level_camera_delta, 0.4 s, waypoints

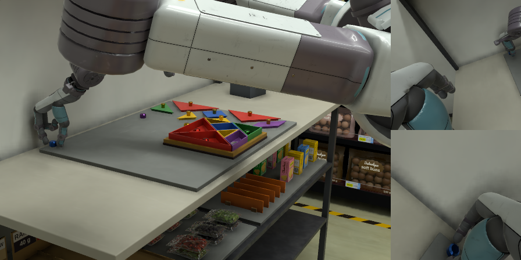R -416 516 1546, 0 100 1, -93 0 36, 15, tips 21 34 153, 23 83 155, 9 55 93. L -124 223 1170, 0 100 0, 99 0 -17, 119, tips 22 14 152, 30 -130 154, 6 -130 154. Camera 549, 1 30 96, 100 -2 0

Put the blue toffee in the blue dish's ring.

R501500499500500500497t500503500i500497500m500500499 L500500500
